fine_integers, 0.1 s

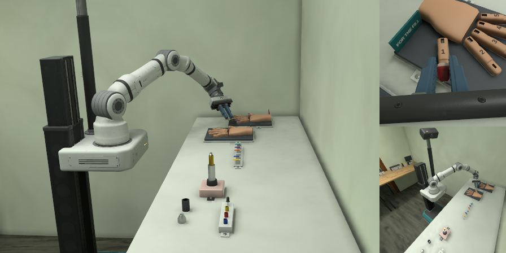R 525 461 82, 45 -65 -62, -82 -57 0, 17. Base. Camera 661 -1678 581, -15 96 -25, 99 14 -4
52500,46086,8215,22254,-11681,10782,1661,0,0,0

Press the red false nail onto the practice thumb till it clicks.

52763,45752,7839,22182,-11766,10745,44,0,0,0
